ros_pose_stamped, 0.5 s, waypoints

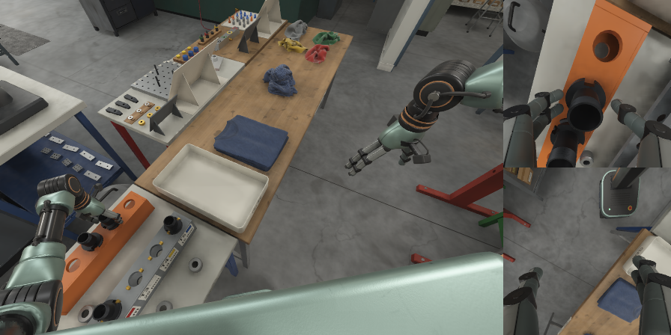R 394 -394 421, 0 0 -100, 0 100 0, 126, tips 0 -75 146, 12 74 147, -12 74 147. L 490 468 128, 0 0 -100, -28 -96 0, 69, tips 0 44 145, 12 -42 147, -12 -42 146. Base. Camera 125 -12 875, 56 -9 -82, -16 -99 0
right_pose: {position: {x: 0.3941, y: -0.3945, z: 0.4208}, orientation: {x: 0.000, y: -1.000, z: -0.001, w: 0.001}}
right_gripper: {position: 0.1261}
right_thumb: {thumb_x: 0.0000, thumb_y: -0.0749, thumb_z: 0.1456}
right_index: {index_x: 0.0115, index_y: 0.0736, index_z: 0.1467}
right_middle: {middle_x: -0.0115, middle_y: 0.0736, middle_z: 0.1467}
left_pose: {position: {x: 0.4903, y: 0.4676, z: 0.1275}, orientation: {x: 0.990, y: -0.140, z: 0.000, w: 0.001}}
left_gripper: {position: 0.0690}
left_thumb: {thumb_x: 0.0000, thumb_y: 0.0438, thumb_z: 0.1451}
left_index: {index_x: 0.0115, index_y: -0.0422, index_z: 0.1467}
left_middle: {middle_x: -0.0115, middle_y: -0.0424, middle_z: 0.1465}
base: {forward: 0.0000, left: 0.0000, turn_left: 0.000}

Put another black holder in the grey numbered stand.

right_pose: {position: {x: 0.3936, y: -0.3947, z: 0.4210}, orientation: {x: 0.000, y: -1.000, z: -0.001, w: 0.000}}
left_pose: {position: {x: 0.4903, y: 0.4669, z: 0.1124}, orientation: {x: 0.990, y: -0.140, z: 0.001, w: 0.000}}
left_gripper: {position: 0.0392}
left_thumb: {thumb_x: 0.0000, thumb_y: 0.0058, thumb_z: 0.1347}
left_index: {index_x: 0.0115, index_y: -0.0124, index_z: 0.1409}
left_middle: {middle_x: -0.0115, middle_y: -0.0126, middle_z: 0.1406}
base: {forward: -0.0001, left: 0.0002, turn_left: 0.000}
